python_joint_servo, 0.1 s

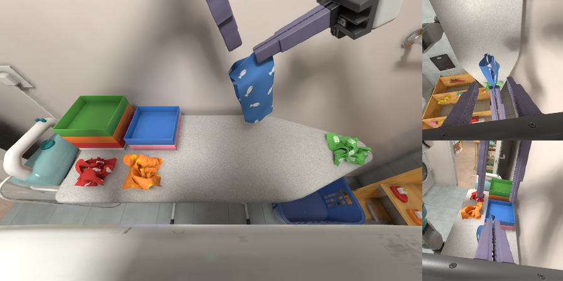R joints 136 53 -126 98 -12 60 111, 449 -100 1216, -1 85 -53, 100 1 0, 3. L joints 123 21 -90 78 -47 81 -28, 449 -36 1249, 0 -50 -87, 100 0 0, 59. Torso joints 387. Base. Head 0 55. Camera 142 0 1345, 57 0 -82, 0 -100 0
right.servo_j([2.365, 0.931, -2.191, 1.705, -0.215, 1.055, 1.939])
right.gripper.move(0.003)
left.servo_j([2.152, 0.369, -1.571, 1.364, -0.824, 1.407, -0.482])
left.gripper.move(0.059)
torso.move(0.387)
base.move(0.000, 0.000, 0.000)
head.move(0.001, 0.959)

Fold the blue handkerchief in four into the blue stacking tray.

right.gripper.move(0.005)
left.servo_j([2.105, 0.420, -1.560, 1.442, -0.833, 1.314, -0.478])
left.gripper.move(0.052)
head.move(-0.001, 0.958)
